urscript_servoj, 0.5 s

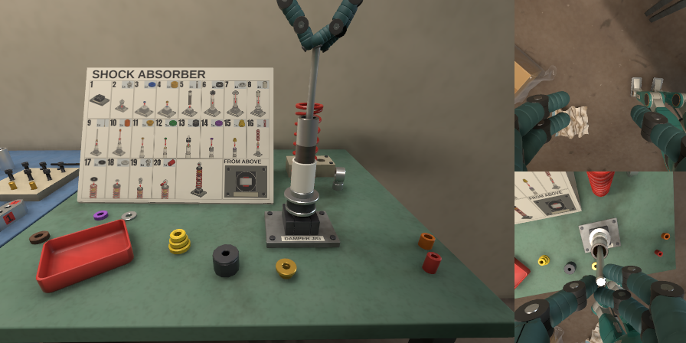R joints 100 102 -72 120 -68 94 5, 355 -361 306, 1 0 -100, -81 -59 0, 0, tips 0 -11 146, 12 11 147, -12 1 144. L joints 69 119 -50 114 -65 90 -71, 316 464 308, 0 0 -100, 0 -100 0, 60, tips 0 39 145, 12 -38 146, -12 -38 146. Torso joints 472. Base. Head -46 25. Camera 172 -66 277, 63 -65 -42, -72 -70 0
servoj([1.7490, 1.7849, -1.2591, 2.0863, -1.1917, 1.6425, 0.0873]) # right
rq_move(255) # right
set_thumb([0.000, -0.011, 0.146]) # right
set_index([0.012, 0.011, 0.147]) # right
set_middle([-0.012, 0.001, 0.144]) # right
servoj([1.2012, 2.0799, -0.8695, 1.9914, -1.1272, 1.5752, -1.2424]) # left
rq_move(135) # left
set_thumb([0.000, 0.039, 0.145]) # left
set_index([0.012, -0.038, 0.146]) # left
set_middle([-0.012, -0.038, 0.146]) # left
set_torso([0.472])
set_base([0.000, 0.000, 0.0000])
set_head([-0.7984, 0.4311])

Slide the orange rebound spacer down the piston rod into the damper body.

servoj([1.8071, 1.8036, -1.1965, 2.0421, -1.1273, 1.7586, 0.0721]) # right
rq_move(182) # right
set_thumb([0.000, -0.028, 0.145]) # right
set_index([0.012, 0.027, 0.147]) # right
set_middle([-0.012, 0.026, 0.146]) # right
servoj([1.2013, 2.0812, -0.8698, 1.9926, -1.1266, 1.5745, -1.2426]) # left
rq_move(134) # left
